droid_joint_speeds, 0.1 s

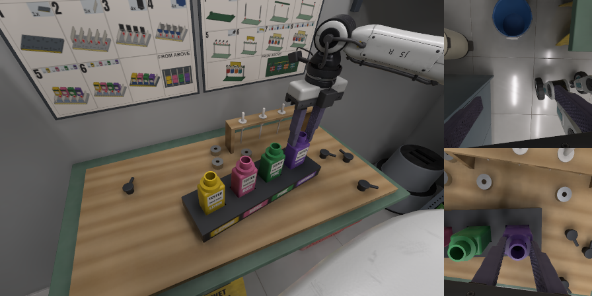R joints 123 81 -118 102 -84 94 30, 400 -462 149, 0 0 -100, -18 -98 0, 42. L joints 126 102 -122 143 -92 97 -137, 250 360 98, 0 0 -100, 0 -100 0, 128. Torso joints 392. Base. Head -32 42. Camera 141 -44 508, 63 -40 -67, -53 -85 0

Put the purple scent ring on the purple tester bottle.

[0.00, 0.00, 0.00, 0.00, 0.00, 0.00, 0.00, 0.47, 0.00, 0.00, 0.00, 0.00, 0.00, 0.00, 0.00, 0.00, 0.000, 0.000, 0.000, 0.00, 0.00, 0.00]
